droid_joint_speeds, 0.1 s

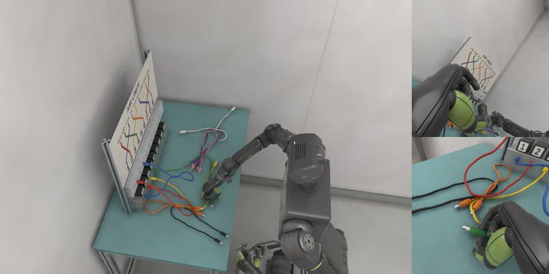R joints 28 52 -55 110 -130 39 -138, 423 -123 4, -13 45 -89, 96 28 0, 2, tips 18 35 105, 19 59 107, 6 44 72, -10 40 64, -21 39 58. L joints -48 14 28 134 143 -62 -31, 209 181 249, 8 -99 9, -87 -11 -49, 17, tips 17 -25 106, 17 -69 108, 6 -44 75, -10 -40 66, -21 -39 59. Torso joints 455. Base. Camera 239 876 1746, 13 -63 -77, -98 -18 -2

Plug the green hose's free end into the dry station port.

[0.12, 0.08, 0.07, 0.21, 0.07, 0.20, 0.11, 1.00, 0.000, 0.000, 0.000, 0.000, 0.000, 0.000, 0.000, 0.000, -0.011, 0.000, 0.000, -0.010, 0.000, 0.000, 0.000, 0.00, 0.00, 0.00, 0.00, 0.00, 0.00, 0.00, 0.82, 0.000, 0.000, 0.000, 0.000, 0.000, 0.000, 0.000, 0.000, 0.000, 0.000, 0.000, 0.000, 0.000, 0.000, 0.000, 0.000, 0.000, 0.000, 0.00]
